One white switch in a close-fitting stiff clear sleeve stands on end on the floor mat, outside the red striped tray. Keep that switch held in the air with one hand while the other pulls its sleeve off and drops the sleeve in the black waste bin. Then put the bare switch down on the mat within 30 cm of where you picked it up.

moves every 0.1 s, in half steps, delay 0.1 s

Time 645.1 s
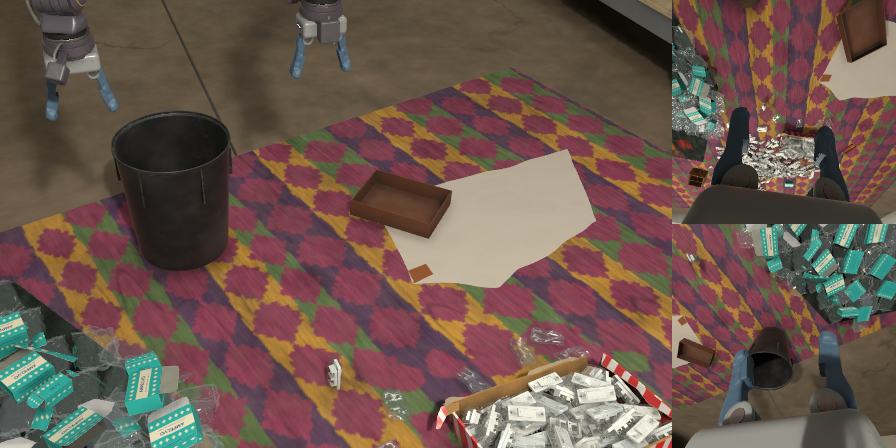C537 R408640505500600500406500467072e410526522 L497642544500600500594500533072e523535560

hold
B503501504
B512505515
B524510529
B535515543
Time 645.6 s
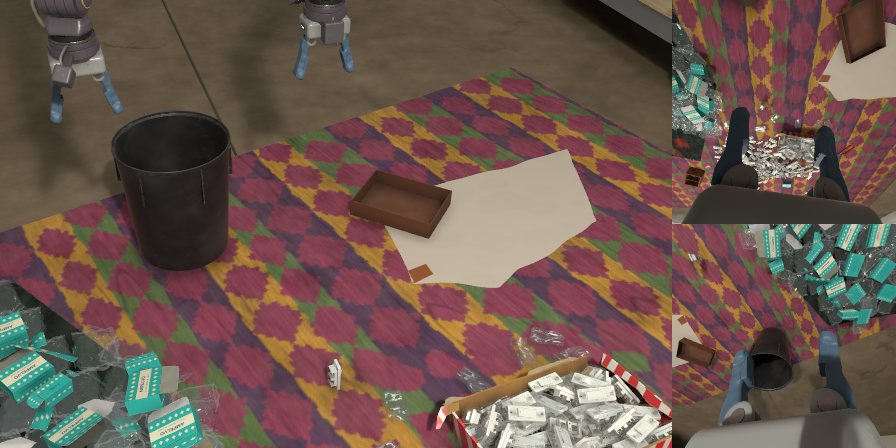C537 R415640500500600500407500463072e417526516 L503642543500600500593500538072e529535558

B544519555
B551523564
B555525570
B557526573
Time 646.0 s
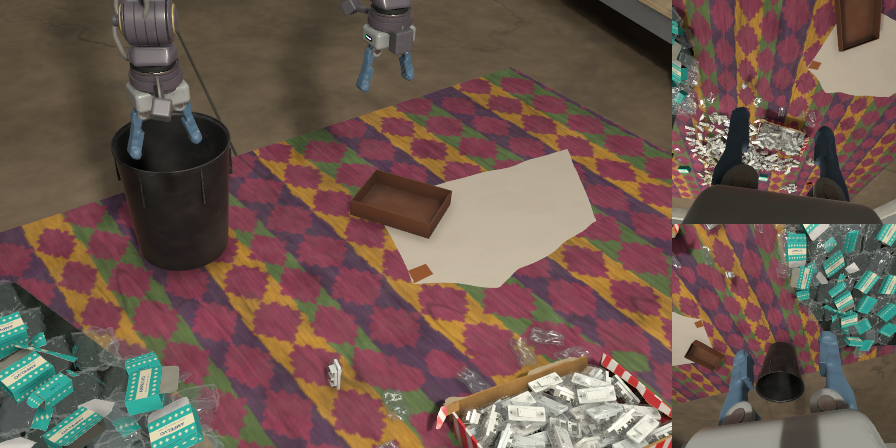C537 R455640475500600500416500446072e453526492 L533642534500600500584500554072e555535555

B556526573
B553525568
B548522561
B541518552
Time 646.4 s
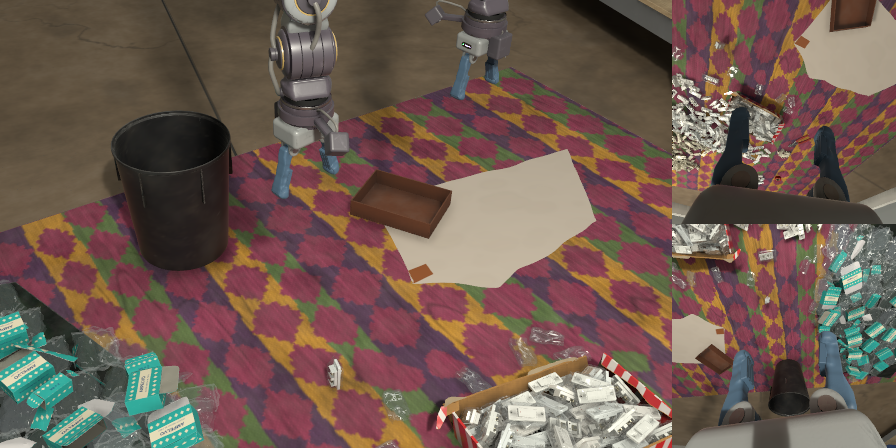C537 R504640459500600500428500430072e497526475 L568641532500600500571500570072e584535557

B531513540
B520508525
B509504511
hold
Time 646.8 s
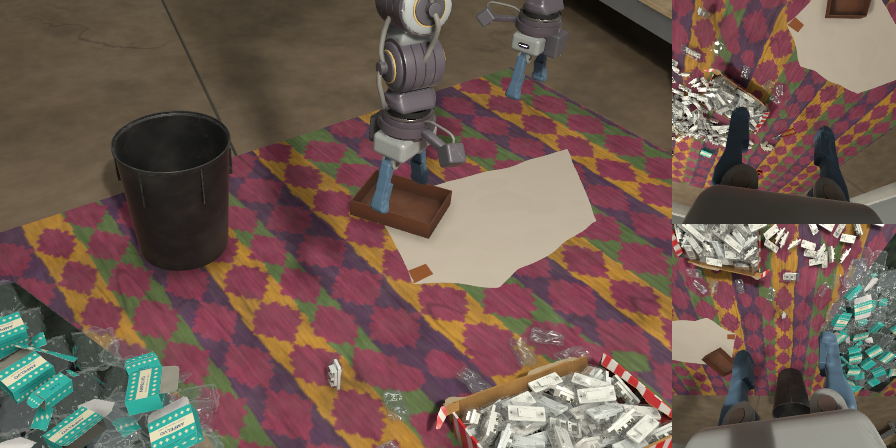C537 R525640455500600500435500424072e517526470 L582641533500600500565500576072e596535560

hold
hold
hold
hold
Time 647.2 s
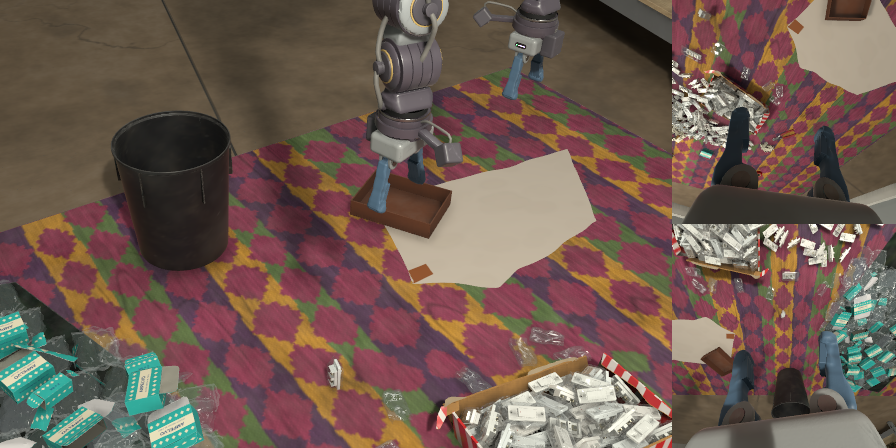C537 R523640455500600500435500424072e516526471 L581642533500600500565500576072e596535560

hold
hold
R500502500 L500502500
R500506500e500506500 L500506500e500506500
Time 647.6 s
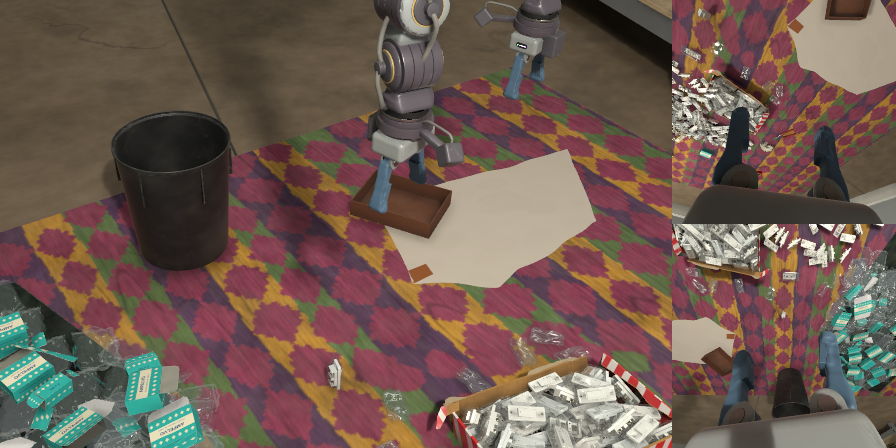C537 R523640455500600500435500424072e516526470 L581642533500600500565500576072e596535560

R500516500e500516500 L500516500e500516500
R500526500e500526500 L500526500e500526500
R500538500e500538500 L500538500e500538500
R500548500e500548500 L500548500e500548500
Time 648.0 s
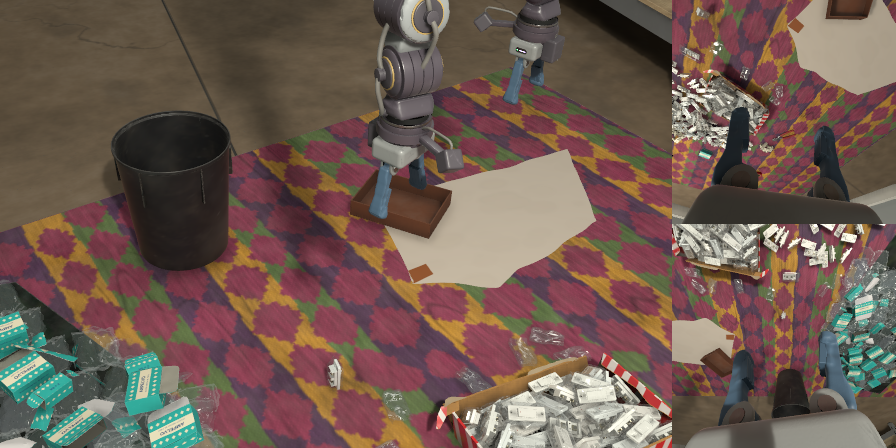C537 R523643455500600500435500424072e516528470 L581644533500600500565500576072e596537560

R500558500e500558500 L500558500e500558500
R500566500e500566500 L500566500e498566500
R500570500e500570502 L500570500e496568501
R500562500e500562500 L500562500e498560500
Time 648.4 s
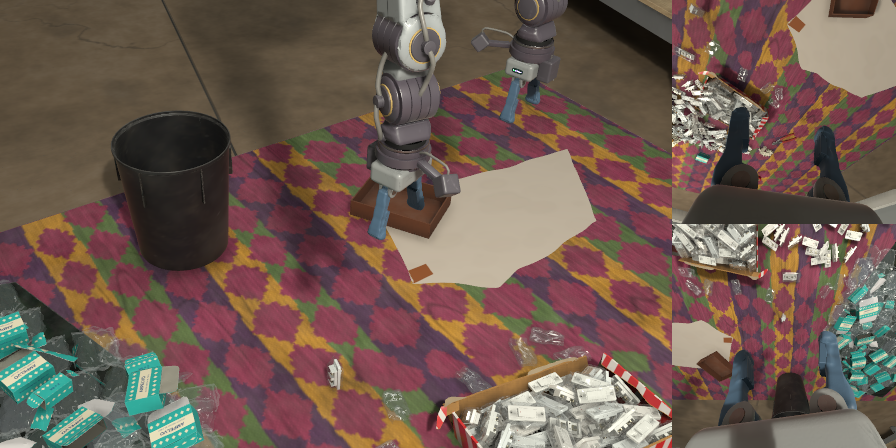C537 R523652455500600500435500424072e516537471 L581654533500600500565500576072e596546560

R500560500e500560500 L500560500e498558500
R500554500e500554500 L500554500e500554500
R500552500e500552500 L500552500e500552500
R500550500e500550500 L500550500e500550500
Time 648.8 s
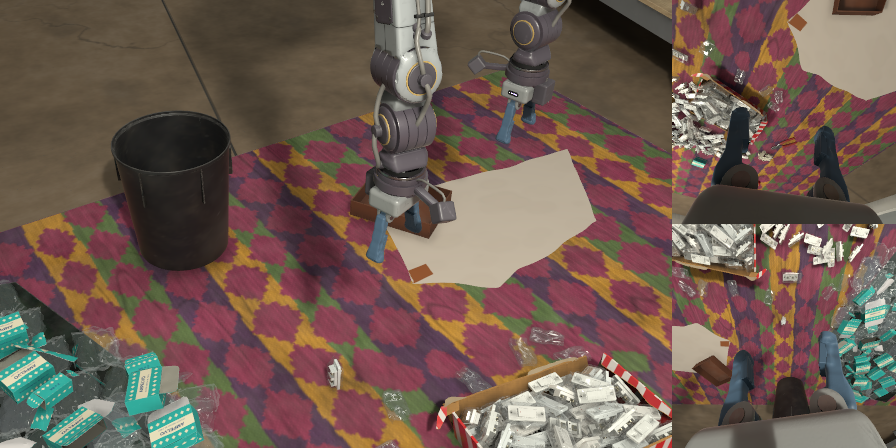C537 R523662455500600500435500424072e516547471 L581663533500600500565500576072e595555560

R500550500e500550500 L500550500e500550500
R500550500e500550500 L500550500e500550500
R500548500e500548500 L500548500e502548500
R500552500e500552500 L500552500e502552500
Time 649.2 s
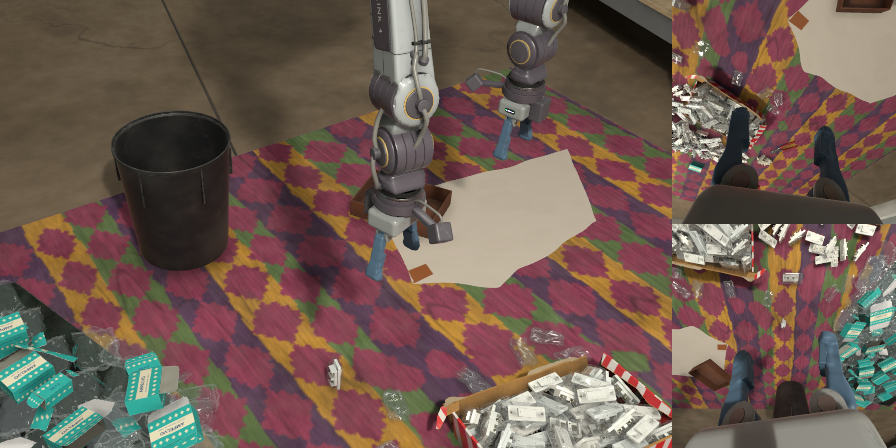C537 R523670455500600500435500424072e516555471 L581671533500600500565500576072e595563560

R500556500e500556500 L500556500e502556500
R500560500e500560500 L500560500e500560500
R500562500e500562500 L500562500e500562500
R500562500e500562500 L500562500e500562500
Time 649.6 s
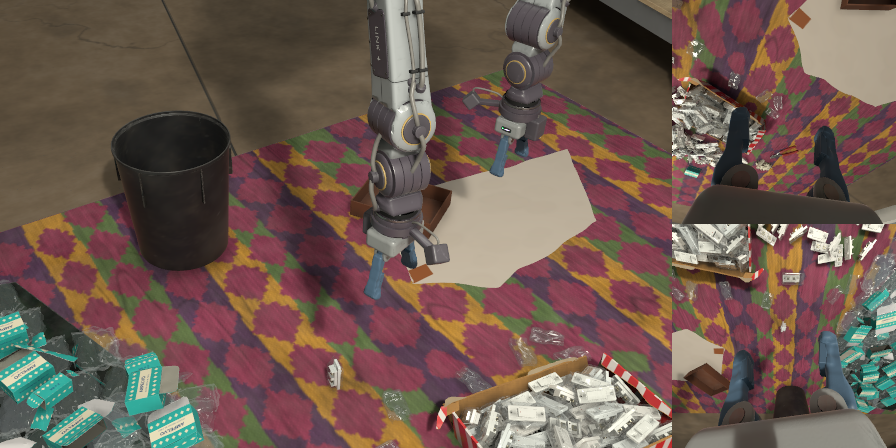C537 R523680455500600500435500424072e516566471 L581681533500600500565500576072e595575560

R500562500e500562500 L500562500e500562500
R500562500e500562500 L500562500e500562500
R500560500e500560500 L500560500e500560500
R500558500e500558500 L500558500e500558500
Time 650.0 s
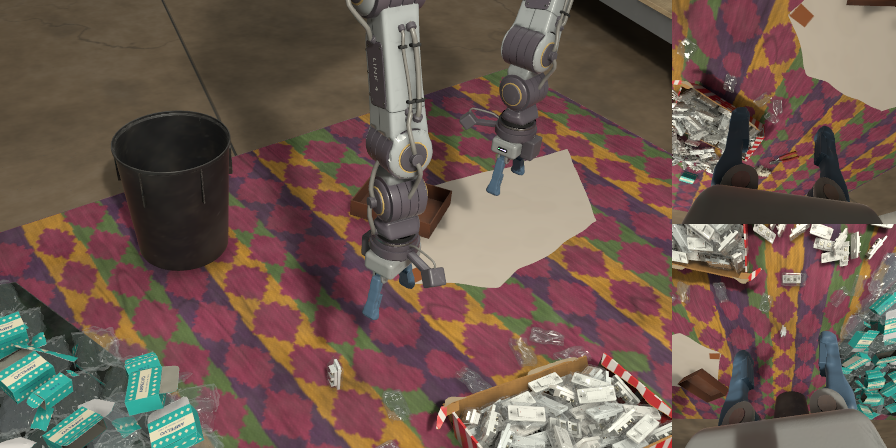C537 R523689455500600500435500424072e516574471 L581690533500600500565500576072e595582560

R500556500e500556500 L500556500e500556500
R500554500e500554500 L500554500e500554500
R500556500e500556500 L500556500e500556500
R500558500e500558500 L500558500e500558500
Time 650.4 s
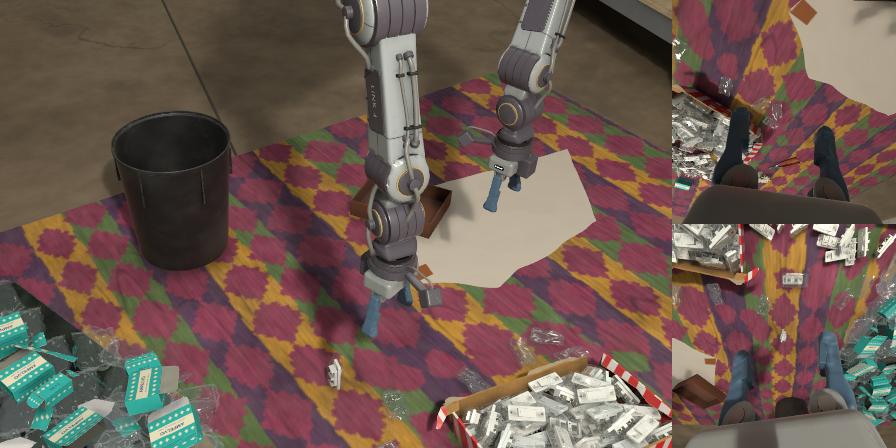C537 R523699455500600500435500424072e516585471 L581700533500600500565500576072e595593560

R500558500e500558500 L500558500e500558500
R500556500e500556500 L500556500e500556500
R500554500e500554500 L500554500e500554500
R500550500e500550500 L500550500e502550500
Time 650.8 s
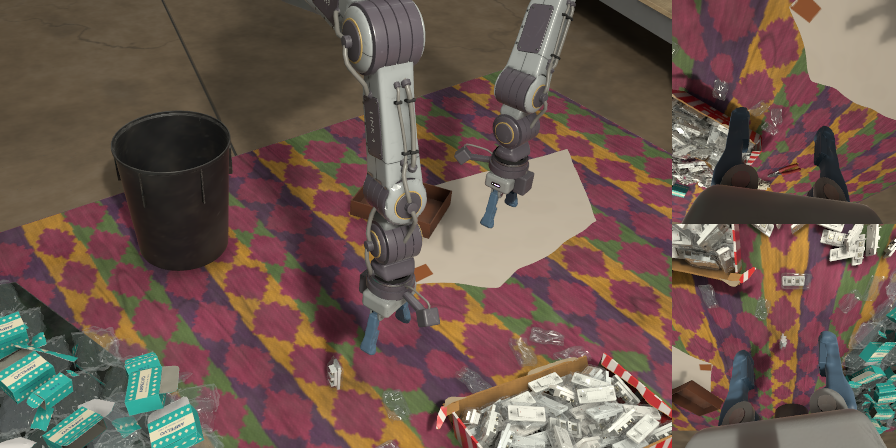C537 R523708455500600500435500424072e516594471 L581709533500600500565500576072e595602560

R500542500e500542498 L500542500e504544499
R500532500 L500532500e504530501
R500520500 Le502520500
L500510500
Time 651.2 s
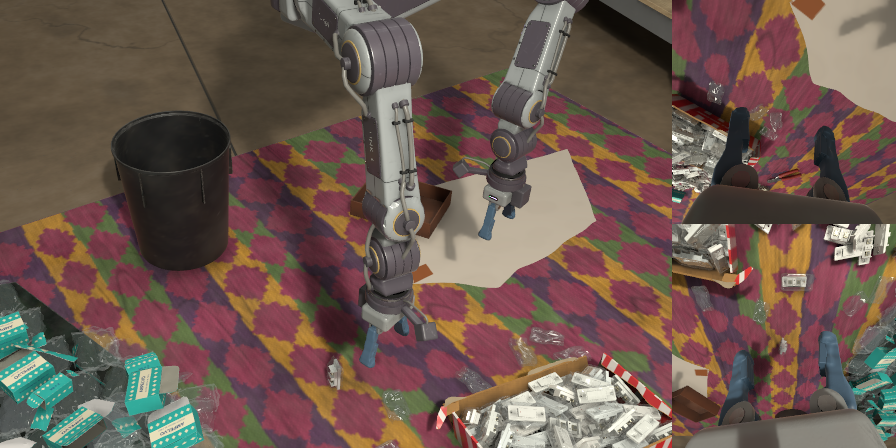C537 R523713455500600500435500424072e516599471 L581714533500600500565500576072e596607560

hold
hold
hold
R495506509500504500500 L498500502497490510500
R490512516500508500500 L496496503495478523500
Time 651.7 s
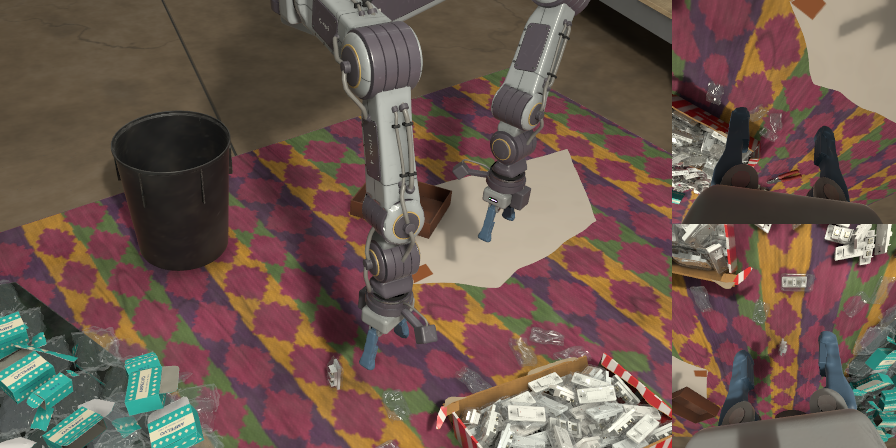C537 R523714455500600500435500424072e516600471 L581715533500600500565500576072e596609560

R483520527500514500500 L495490505493464537500
R479528535500518500476 L495486507491452550460
R475532540500522500500 L495484509490446558460
R472534542500522500500 L495482509488442560460
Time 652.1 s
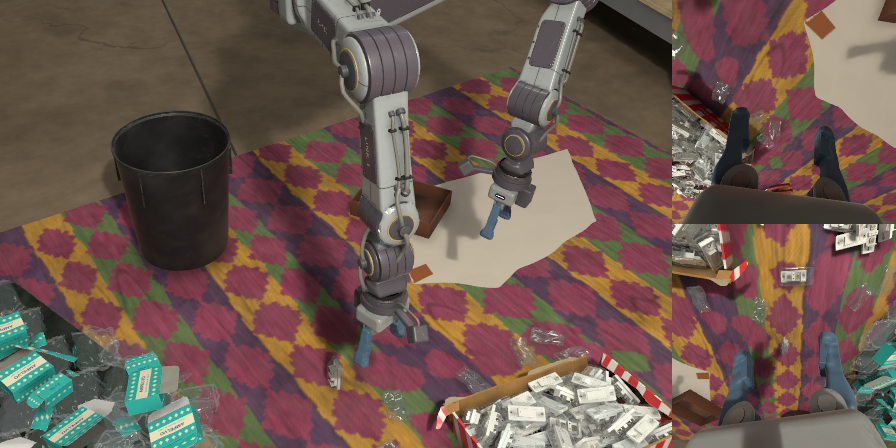C537 R521717459500600500429500429072e515603470 L580714534480598495547514587070e607610569

R472534542500522500500 L495482507486440562460
R472534542500522500500 L493480505486440562460
R471536540500524500500 L495480505486440562464
R473536540500524500500 L497480505486440562500
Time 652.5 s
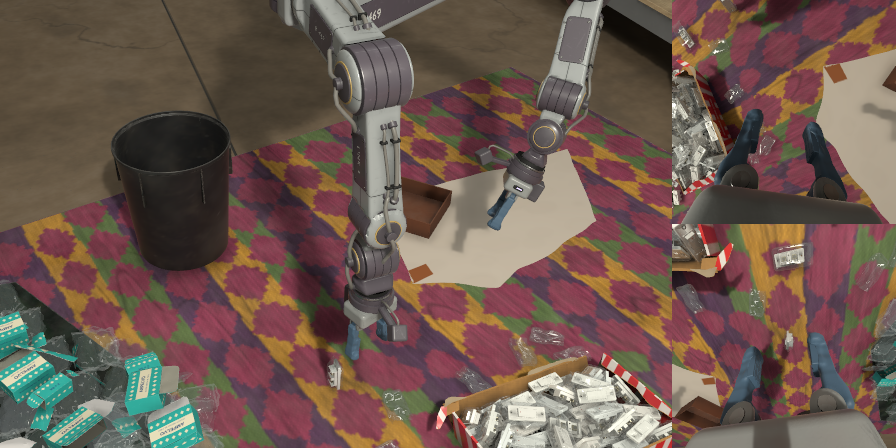C537 R516723466500600500421500439048e513607470 L579711535454586478510530595036e617615584

R473536540500522500500 L499480506487440564500
R473538540500522500500 L499478506487440564500
R473538538500522500500 L501478506486440562500
R473540538500522500500 L501478506486440562500
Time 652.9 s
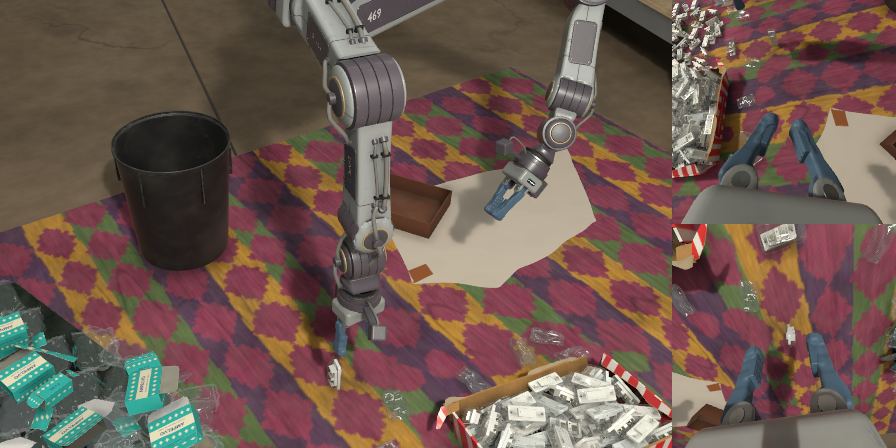C537 R512728472500600500414500449048e512613471 L578707536438565455468532589014e620624599

R475542536500522500500 L503478506486440562500
R476544534500522500500 L503478508486438562500
R478546531500520500500 L505480507486438562500
R480546529500520498500 L505480507486440562500
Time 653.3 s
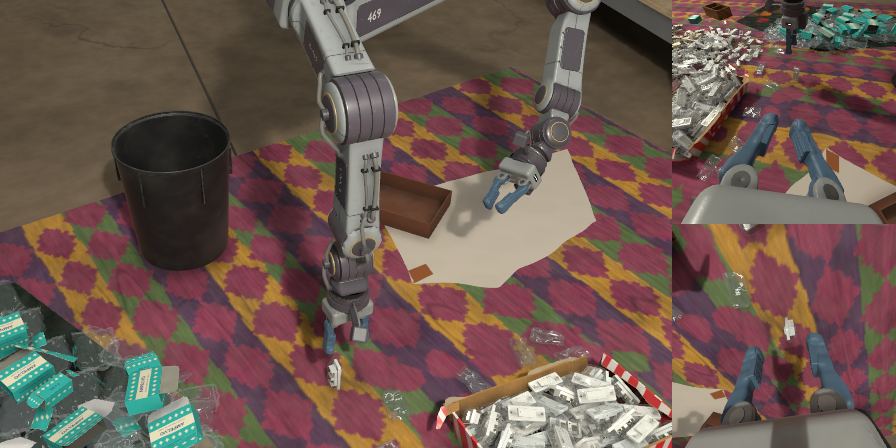C537 R509735478500600500408500460048e510620472 L578704536439540431432520571014e617633613

R483544525500516498500 L505482507488446556500
R488540518500514500500 L503484508488454548500
R493532509 L503488506491462538500
R497524505500506500500 L505492503494472529500
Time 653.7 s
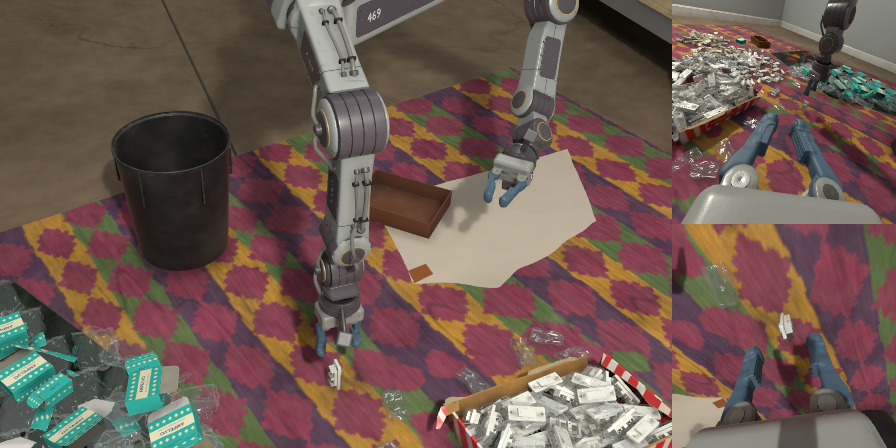C537 R506741481500600500405500468048e508626474 L579701537451521415414502550014e612640620

R498516502
R500508500 L502498500
L500498500499496504500
hold
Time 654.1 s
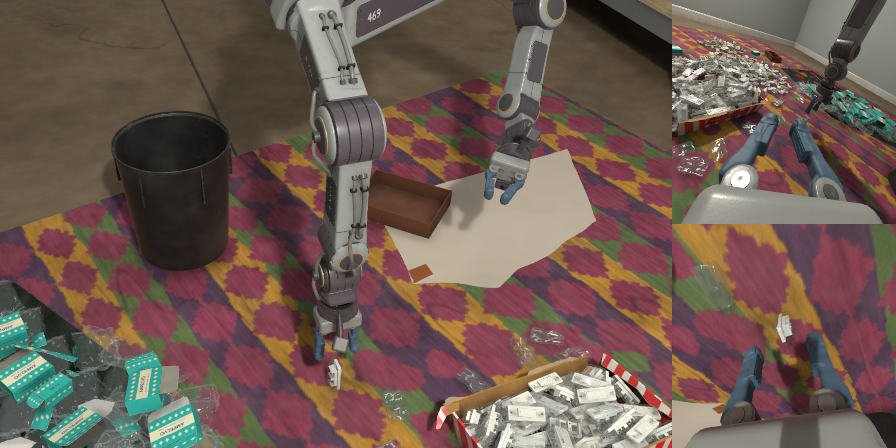C537 R506745482500600500405500470048e508629476 L580700538459514410409492540014e608643624

hold
hold
R500516502500496500500
R500534502500492500500
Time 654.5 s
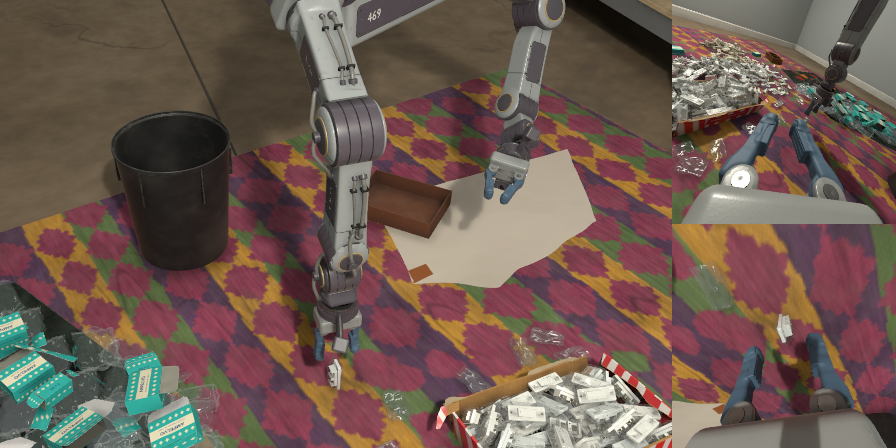C537 R506745482500600500405500470048e508629476 L579700538460513409408491539014e608643624

R498560502
R498574502 L500500500
R499576504
R501566504
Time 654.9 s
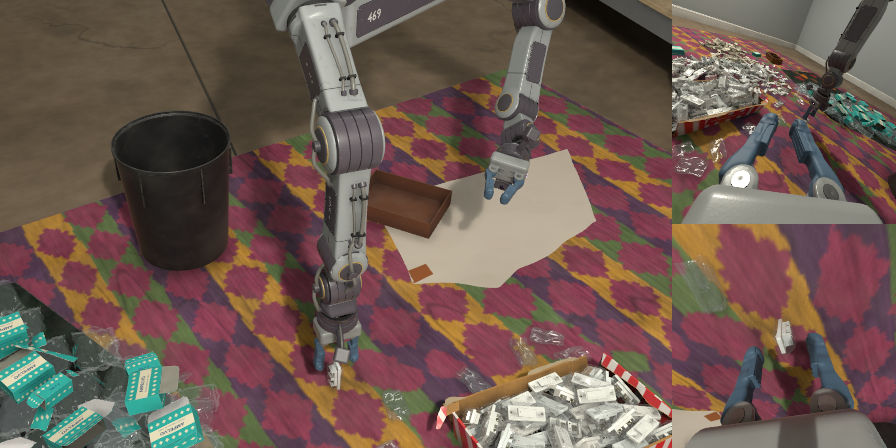C537 R506752482500600500406500467048e507636481 L580700538460513409408491539014e608643624

R500550502
R500536500
hold
R500510500
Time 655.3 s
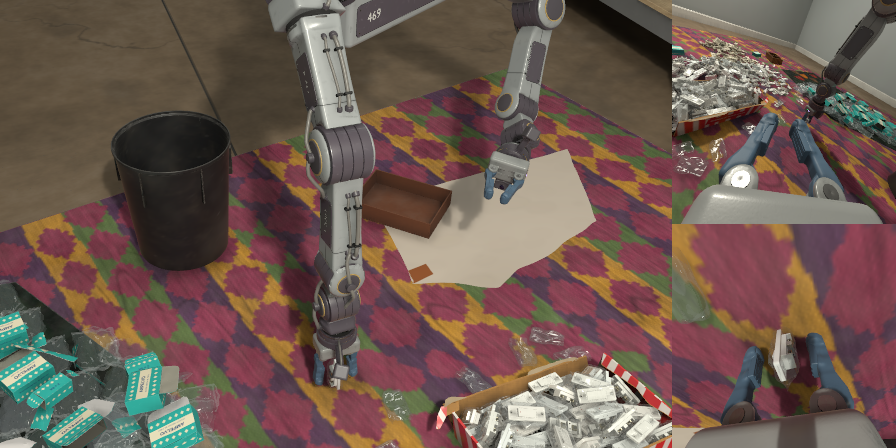C537 R506762482500600500406500467048e505646489 L579700538460513409408491539014e608643624

hold
R500502500500498500460
R500500500500498500460
R500500500500500500460
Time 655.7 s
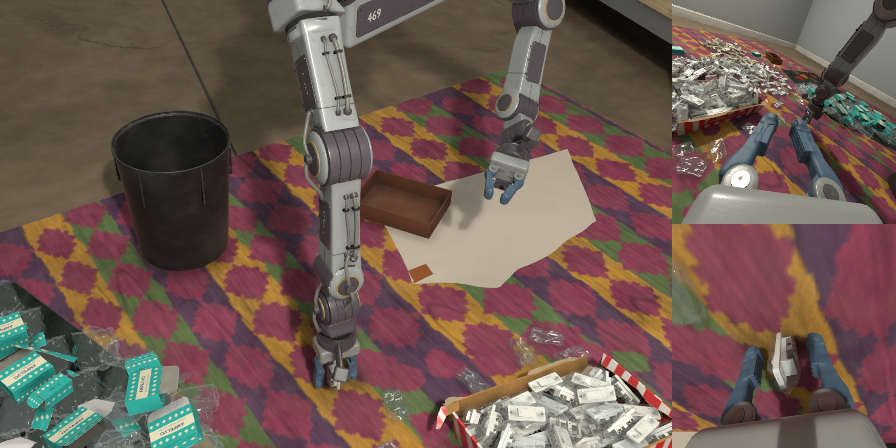C537 R506763482500600500406500466048e504647490 L579700538460513409408491539014e608644624

hold
R500500500500500500460
R500500500500500500465
hold
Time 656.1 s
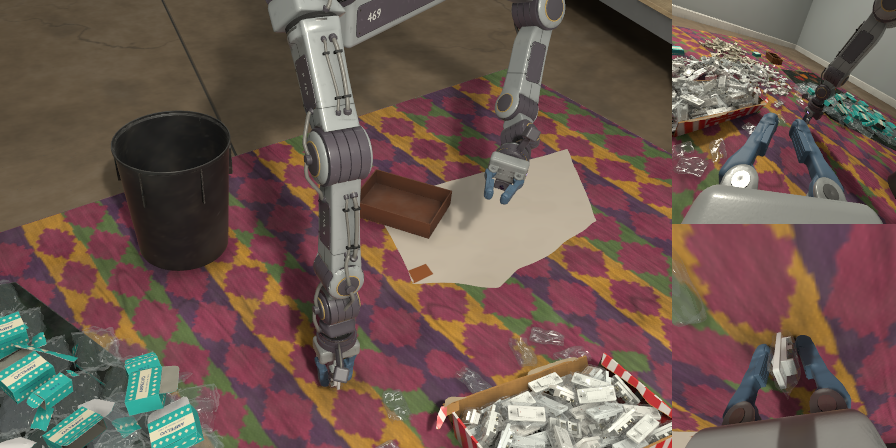C537 R506763482500600500406500467023e504647490 L579700538460513409408491539014e608644624

hold
hold
hold
hold
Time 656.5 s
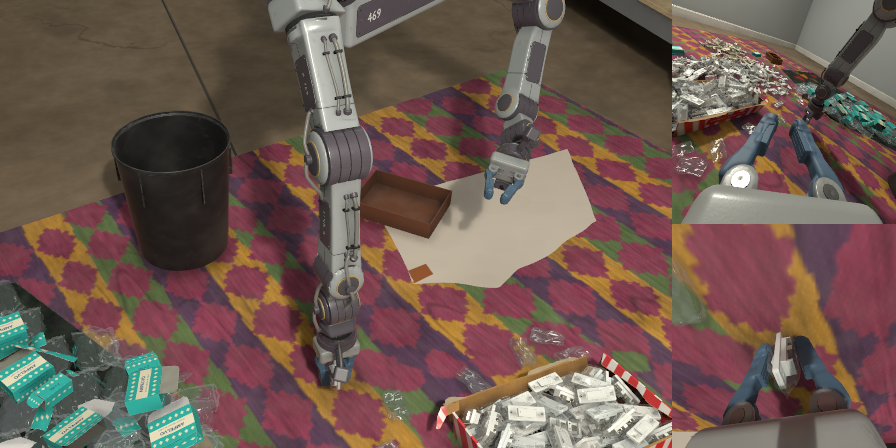C537 R506763482500600500406500467022e504647490 L579700538460513409408491539014e608644624

hold
R502476500500498498500
R508446503500492498500
R521410509499482494500
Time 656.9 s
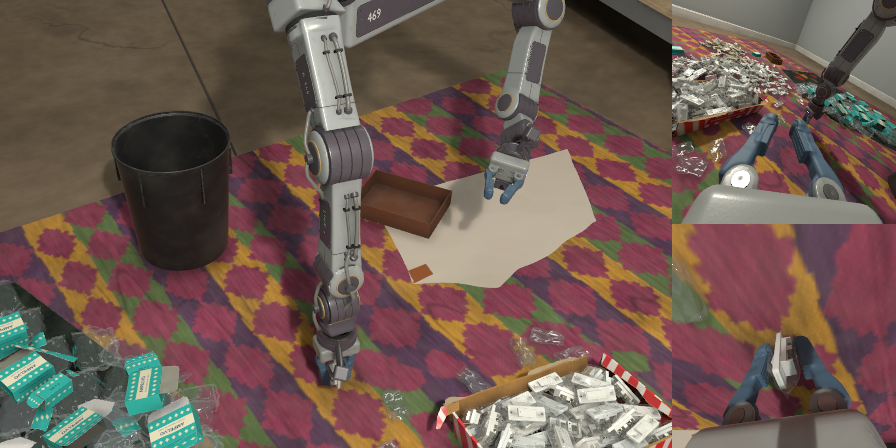C537 R506760483501600499406500465022e506644487 L579700538460513409408491539014e608644624

R535384517499470490500
R551370529498458484500
R562366540497446480500e541382448
R571370547497438478500
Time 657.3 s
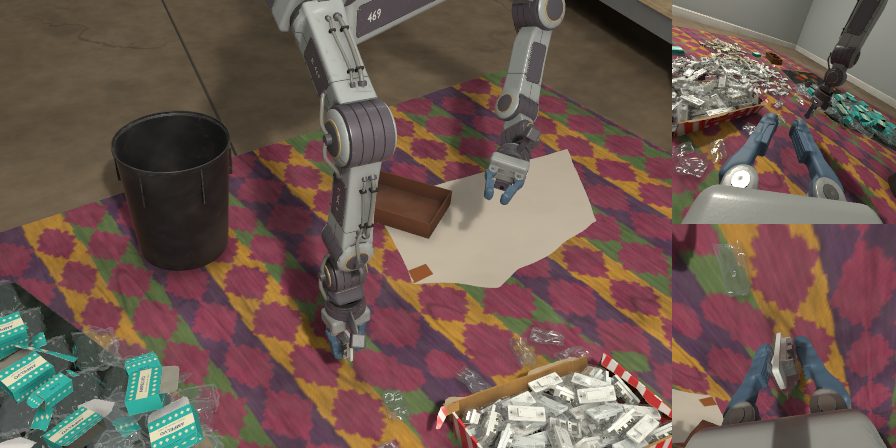C537 R512744485507600499413505451022e511631478 L580700537460513409408491539014e608644624

R578374550497432476500
R584378553496428474500
R586384555496424472500
R589388556496422470500
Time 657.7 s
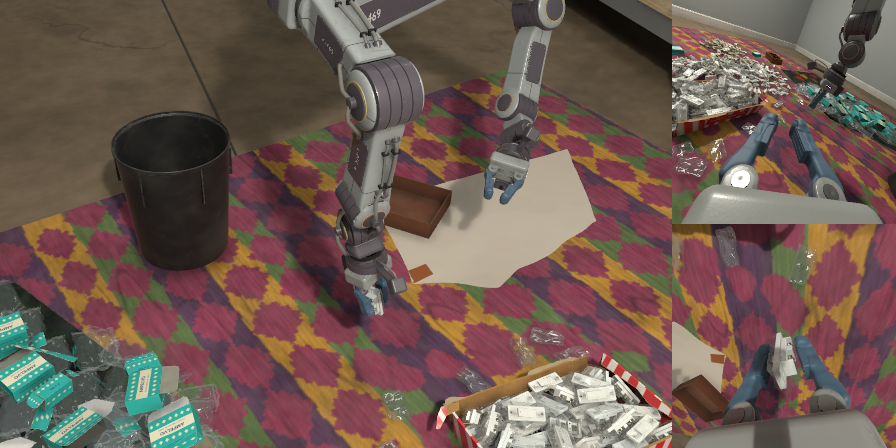C537 R524724493520598501438514423022e518613474 L579700538460513409408491539014e608644624

R589394558496420470500
R591400560496420470500
R589404560496420470500
R591408562496420470500
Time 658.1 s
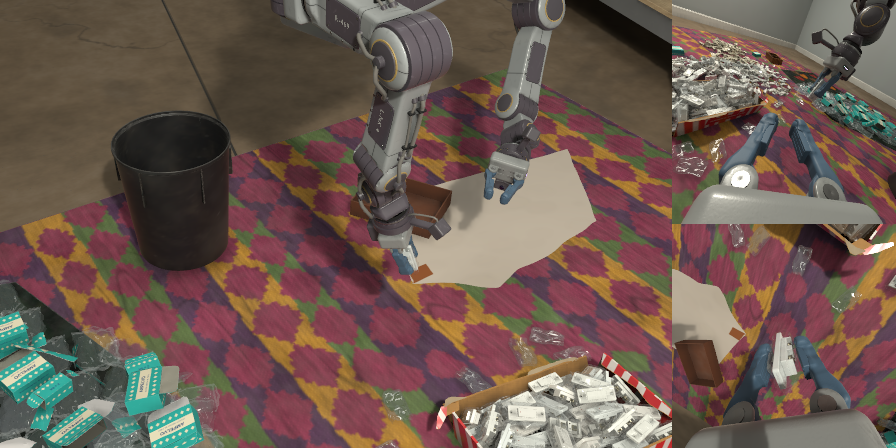C537 R538707502532594510478518404022e526599476 L579700538460513409408491539014e608644624

R589410562496420470500
R590414564496420470500 L497492496
R590418566496422468500 L493484491
R588422569496422470500 L488474486
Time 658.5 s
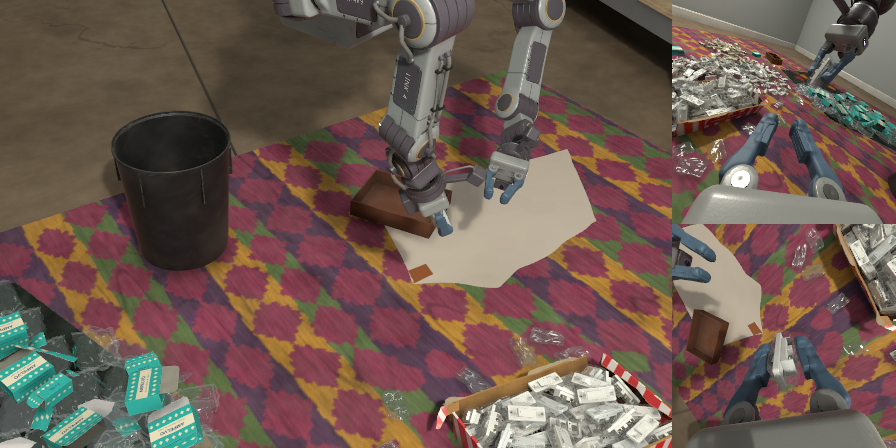C537 R553693511540589524524515404022e532587481 L579699537460513409408491539014e608644624

R588428569496424470500 L483466480
R579438564494430475500 L481460478
R569450559497440476500 L481458478
R555466549498452482500 L481460480
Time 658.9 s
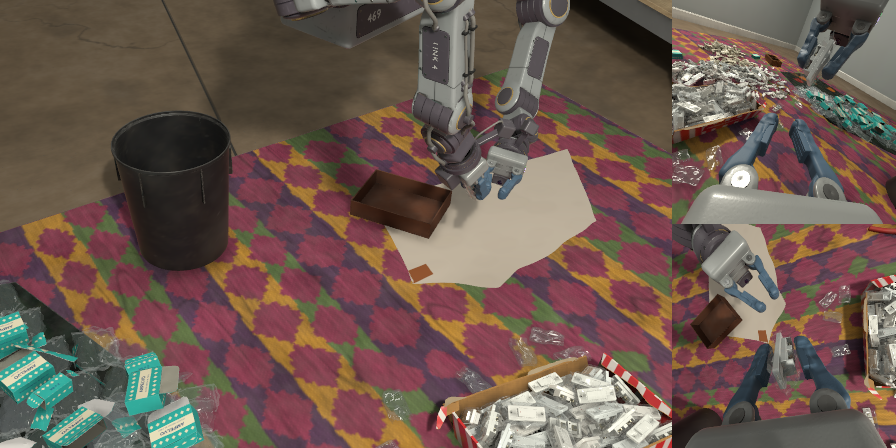C537 R566682522540583538561506421022e536578489 L577694534460513409408491539014e610642624

R540478539498466486500 L483466482
R524488525499478492500 L486474486
L490480489
hold
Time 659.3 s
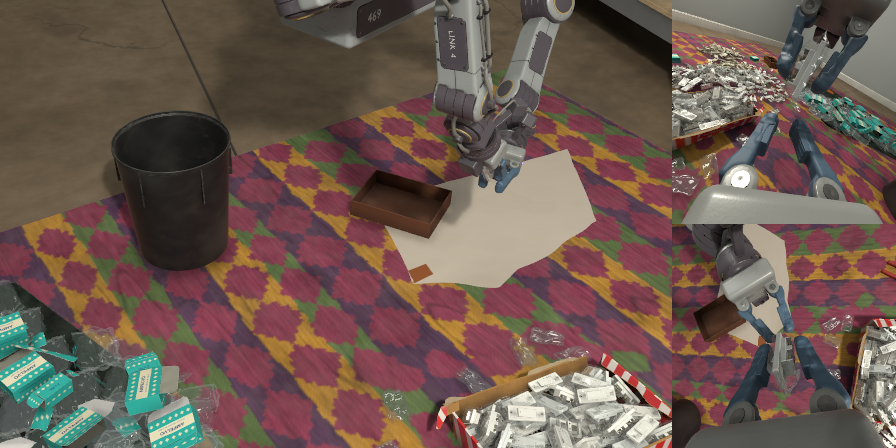C537 R573678528538581544576500435022e539575494 L574689531460513409408491539014e612640623

L497494496
hold
hold
L495490497
L491482491e501498504
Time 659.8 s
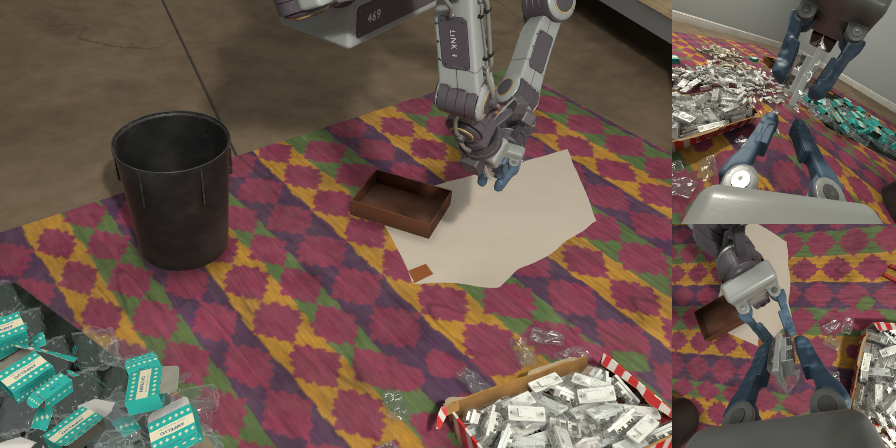C537 R573678528538581545576500435022e539575494 L574688531460513409408491539014e612639623

L488478489
L488478489
L491482491
L491484493500500498500
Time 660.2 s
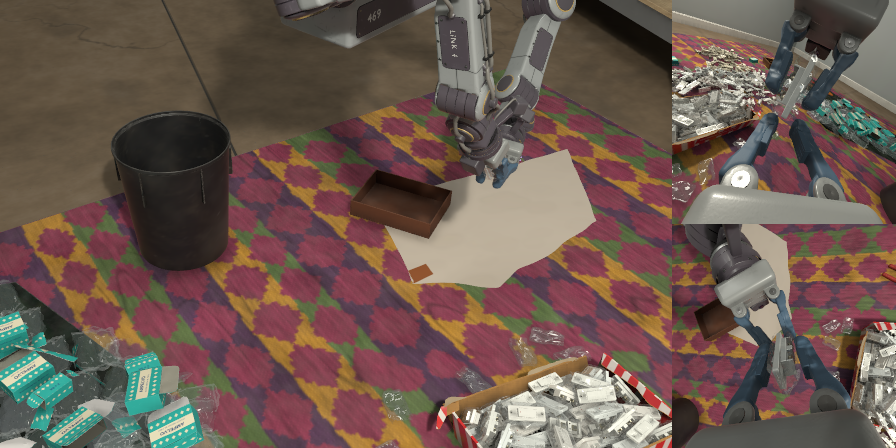C537 R573678528538581545576500435022e539575494 L572685530460513409408491539014e612639623

L493488495492508489500
L492490499483518480500
L494492499476526473500
L496494499474528471500
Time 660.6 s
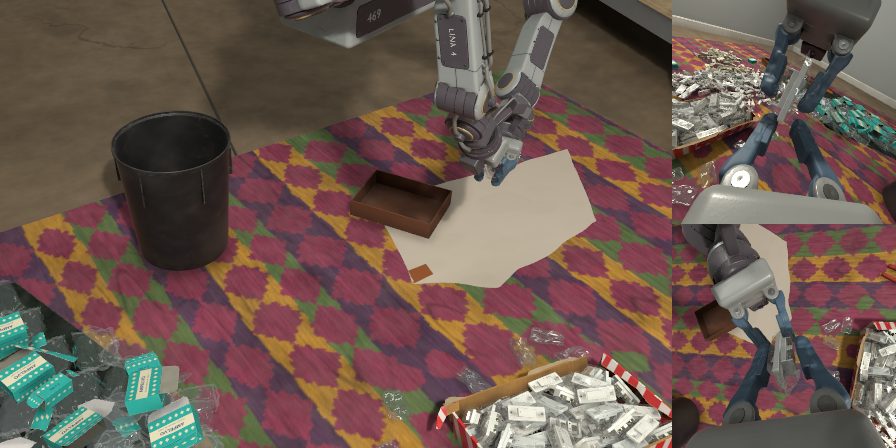C537 R572678528538581545576500435022e539575494 L571684530457512411410498543014e613638622

L498498498479522479500
L500502500488514488500
L502504502495510497500
L505508503502508502500
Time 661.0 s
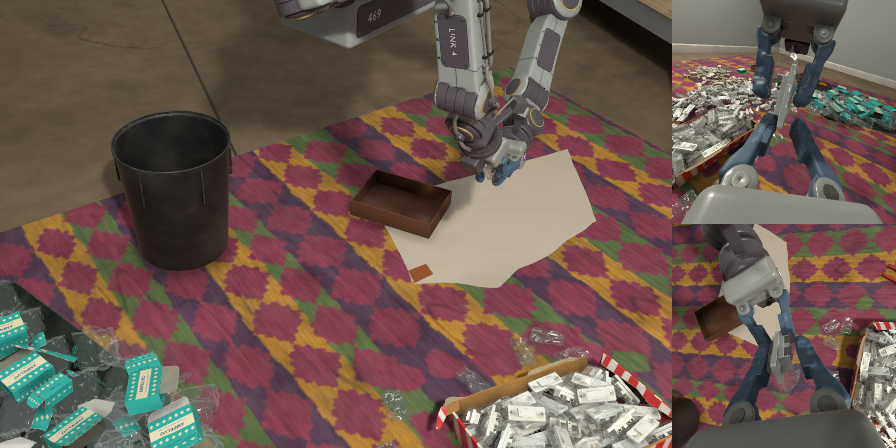C537 R573678528538581545576500435022e539575494 L572684530449509414415512551014e614638620

L507510505507508507500
L509510505509508509500
L508510503512508512500
L506508503512506512500
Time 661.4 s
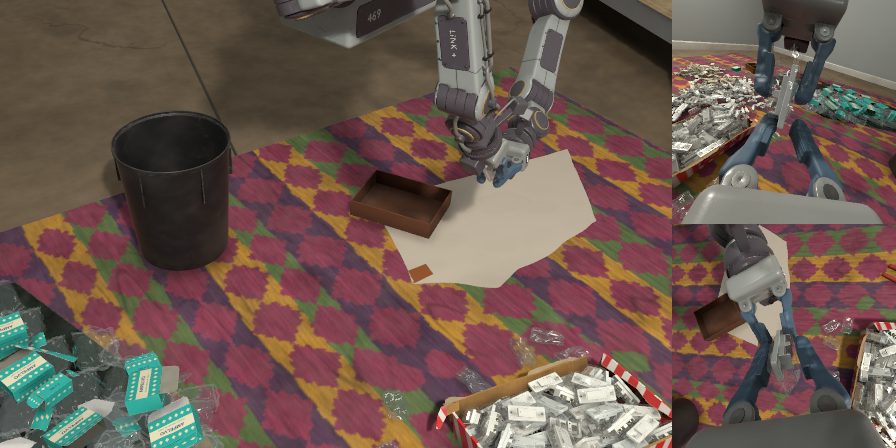C537 R573678528538581545576500435022e539575494 L572685530445510417417508555014e614637619

L504506501
hold
hold
hold
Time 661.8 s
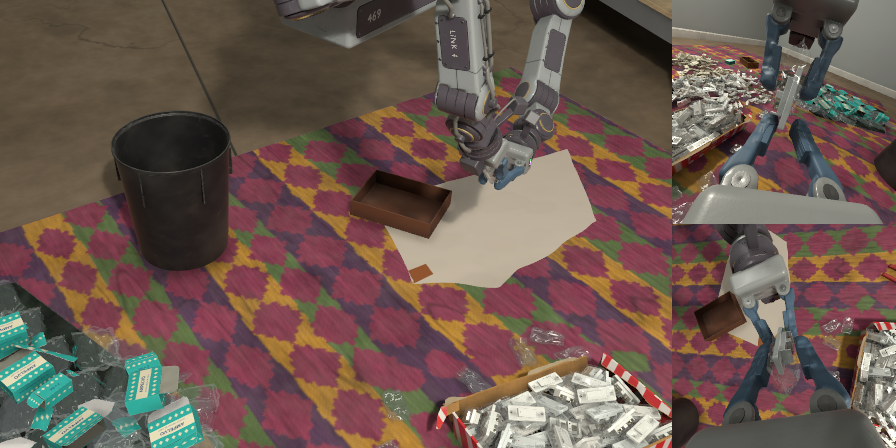C537 R573678528538581545576500435022e539575494 L573687531443511419418501558014e614637618

hold
L500500500500502500486
hold
hold
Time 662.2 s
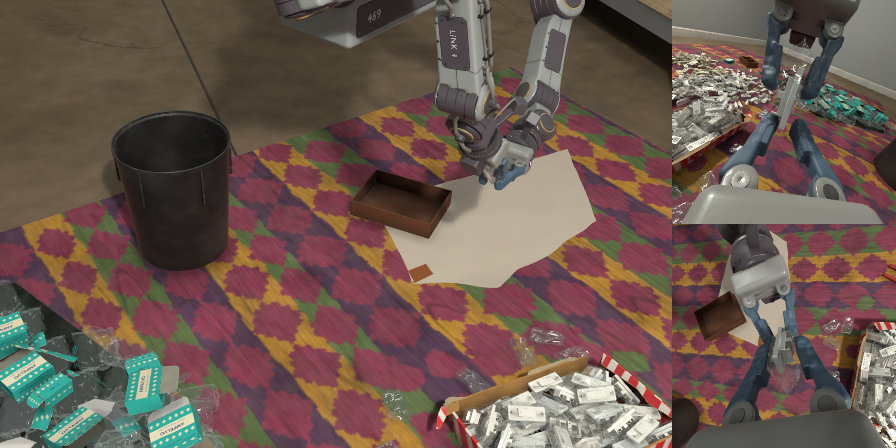C537 R573678528538581545576500435022e540575494 L573687531442511419419501558009e615637618

L500500500500500500500
hold
hold
hold
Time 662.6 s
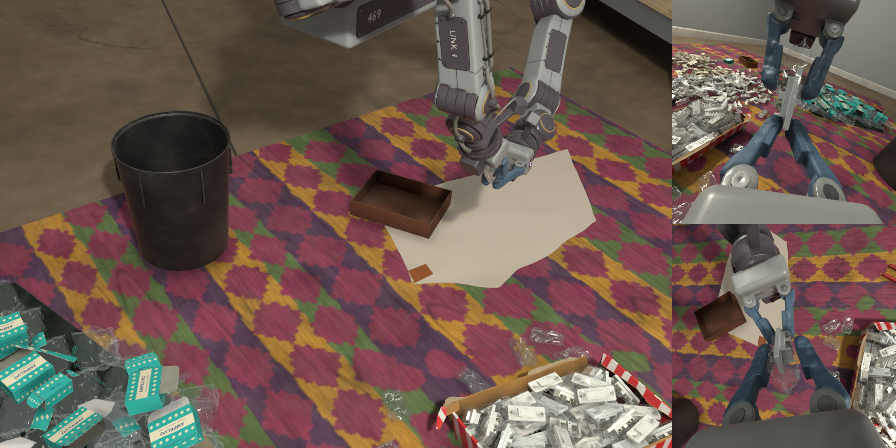C537 R573678528538581545576500435022e540575494 L573687531442511419419501558004e615637618

hold
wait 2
R497494496
R495486493
R488474486
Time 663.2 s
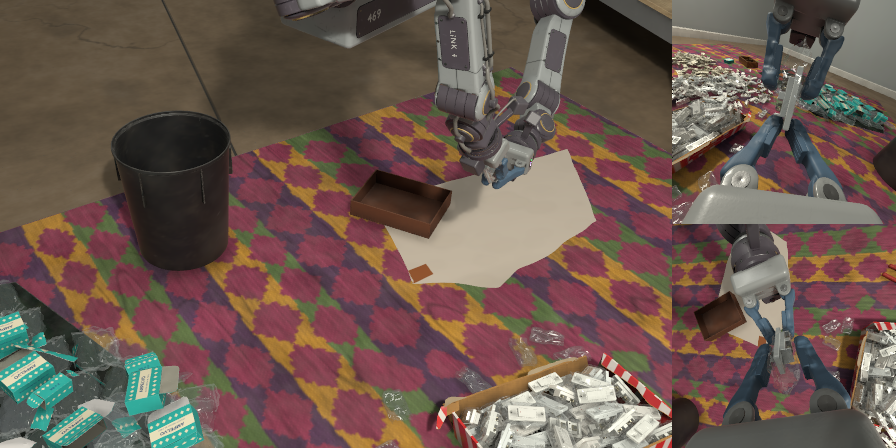C537 R573678528538581545576500435022e539575494 L573687531442511419419501558004e615637618

R483462478
R478452473
R474444469
R474444469
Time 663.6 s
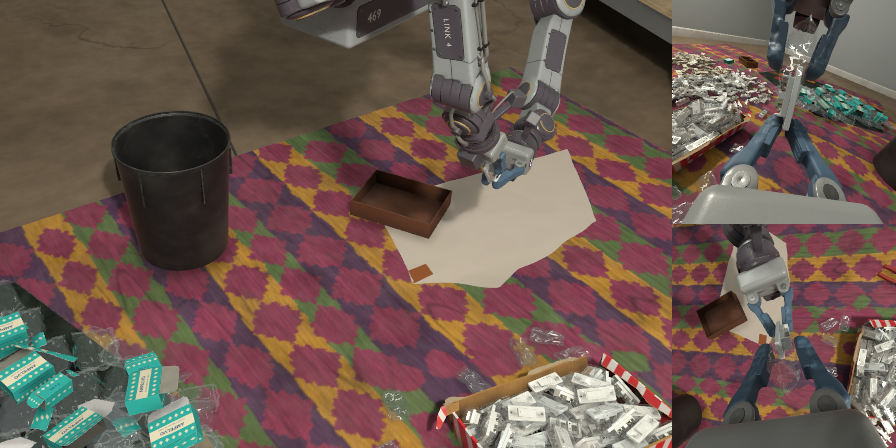C537 R570673525538581544576500435022e536570494 L573687531442511419419501558004e615637618

R474448471
R481458476
R486468484
hold
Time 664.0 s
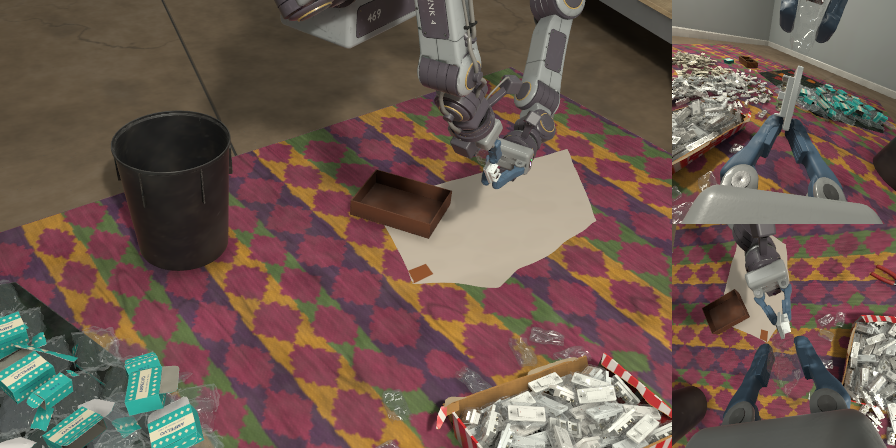C537 R566664520538581544576500435022e528561493 L573687531442511419419501558004e615637618

hold
R500496498
hold
hold
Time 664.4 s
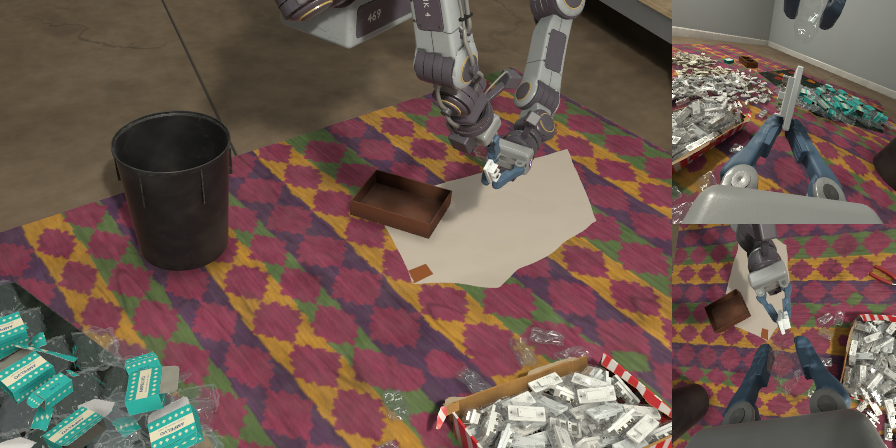C537 R565662519538581545576500435022e527560493 L573687531442511419419501558004e615637618

hold
hold
B498499496
B496498488
B494497479
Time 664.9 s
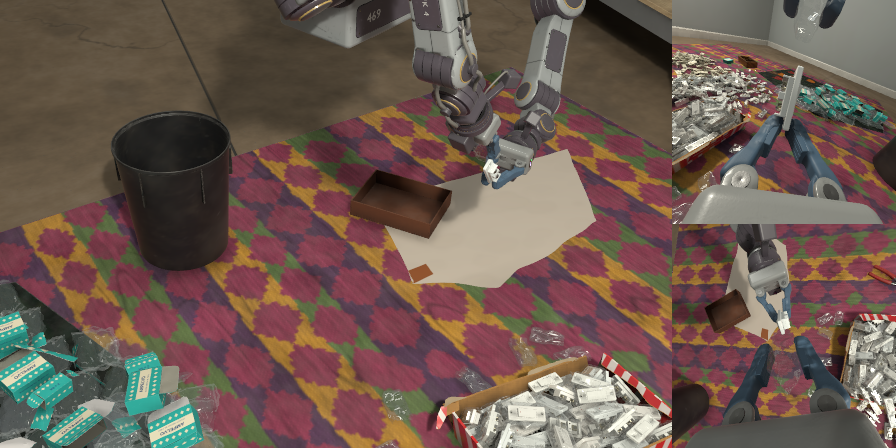C537 R564662519539581544575500434022e525560493 L572687530441511420420501559004e614637617

B492496471
B490494463
B488493456
B486492449
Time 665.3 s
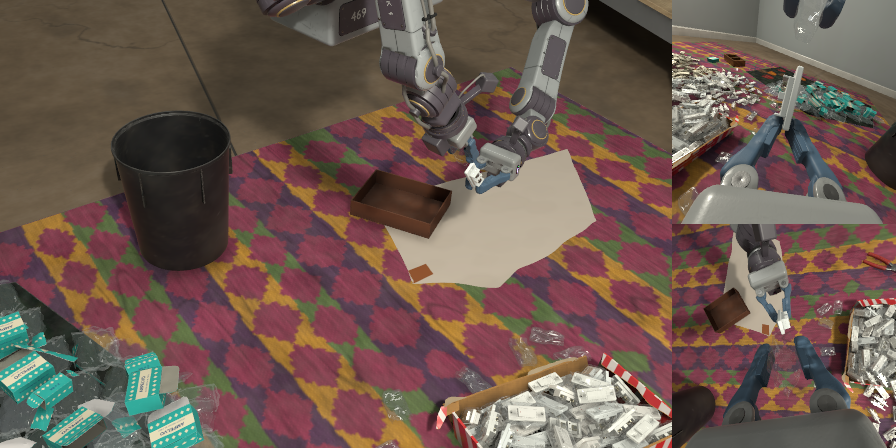C537 R554662516543581540569500427022e516560493 L564687526434511425425501566004e614637611

B484492442
B482491436
B480490431
B479489427
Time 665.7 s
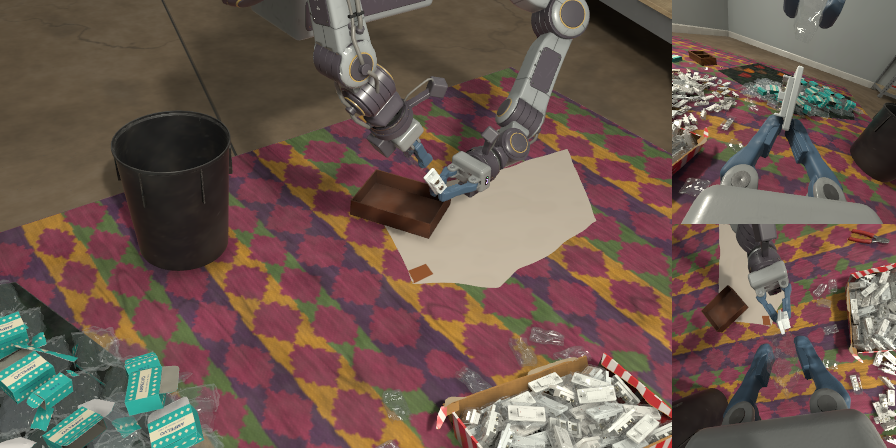C537 R532662512550581531552500415022e487560499 L543687520420511441440501580004e608637591

B478489423
B477489420
B476489418
B476488418
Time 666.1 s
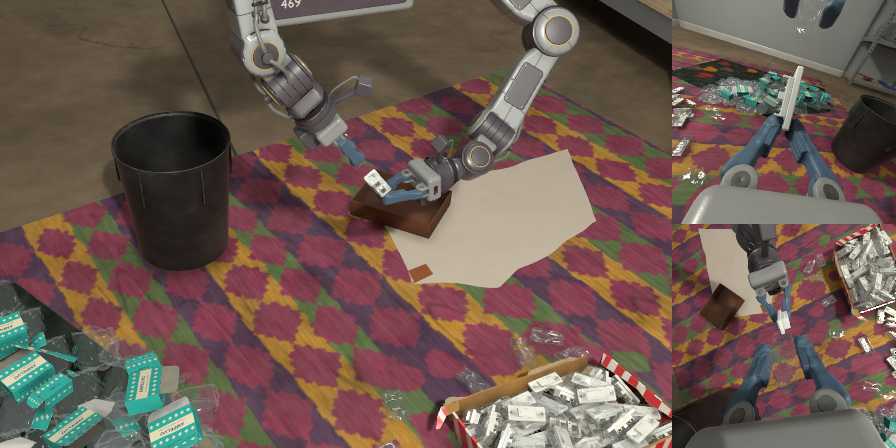C537 R504662514556581518531500405022e458560512 L517687519408511461461501592004e598637573

B477488418
B477489418
B477489419
B478489422
